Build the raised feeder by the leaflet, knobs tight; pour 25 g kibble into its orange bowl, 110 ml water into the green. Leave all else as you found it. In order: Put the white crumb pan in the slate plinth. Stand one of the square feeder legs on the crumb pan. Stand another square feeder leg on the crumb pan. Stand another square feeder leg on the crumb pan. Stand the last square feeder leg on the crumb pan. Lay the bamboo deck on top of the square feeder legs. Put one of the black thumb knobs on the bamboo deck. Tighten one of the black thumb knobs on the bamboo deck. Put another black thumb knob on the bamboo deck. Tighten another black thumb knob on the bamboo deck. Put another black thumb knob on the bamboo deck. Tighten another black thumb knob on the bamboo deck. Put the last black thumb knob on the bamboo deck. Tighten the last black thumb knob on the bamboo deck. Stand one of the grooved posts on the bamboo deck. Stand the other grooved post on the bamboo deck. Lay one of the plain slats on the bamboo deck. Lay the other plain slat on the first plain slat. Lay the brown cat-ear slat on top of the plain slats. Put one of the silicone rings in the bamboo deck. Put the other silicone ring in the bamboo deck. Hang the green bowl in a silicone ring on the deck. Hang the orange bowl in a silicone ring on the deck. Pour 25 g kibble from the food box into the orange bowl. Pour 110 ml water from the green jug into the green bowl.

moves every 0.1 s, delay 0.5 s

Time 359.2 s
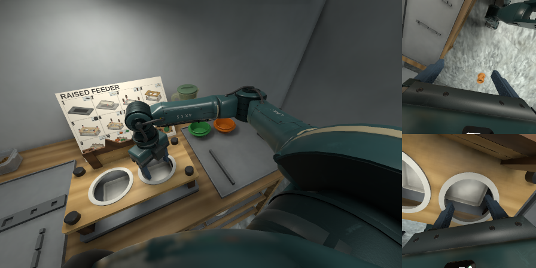C542 R465609325501600499556500583072e537558343 L389570211500600500572500431110e400546144 E464542

R525496550500490500500
R525498552500489500500
R525498552500489500500
R525498551501490500500
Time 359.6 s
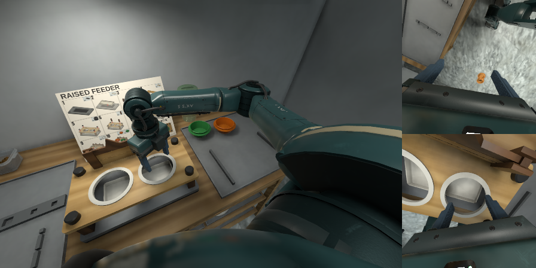C542 R468600332501600499552500585074e541553344 L389570211500600500572500431110e400546144 E464542

R525498552501490500500
R525499552500489500500
R525499552500489500500
R525499551501490500500
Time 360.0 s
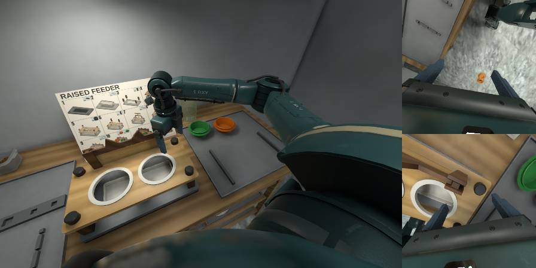C542 R479599353501600499539500592110e552551344 L389570211500600500572500431110e400546144 E464542

R526498551501490501500
R524503548501490500500
R521510543501491500500
R513518529500493500500
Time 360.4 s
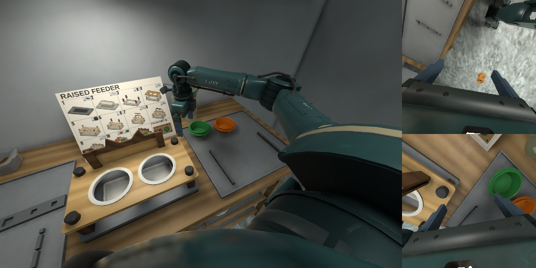C542 R489598375501600499524501597110e557549344 L389570211500600500572500431110e400546144 E464542

R506525513
R501522502
R499511499
R499502500501500500500
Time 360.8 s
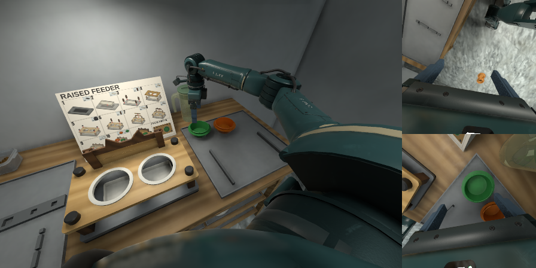C542 R499599395500600500510500599110e555548344 L389570211500600500572500431110e400546144 E464542

hold
hold
hold
R499512499
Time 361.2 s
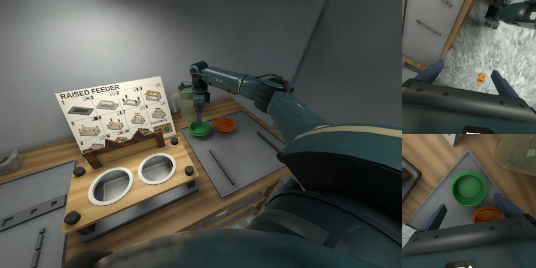C542 R501607399500600500507500600110e553551344 L389570211500600500572500431110e400546144 E464542

R498524499
R497530500
R498528500
R500525500
R500521500
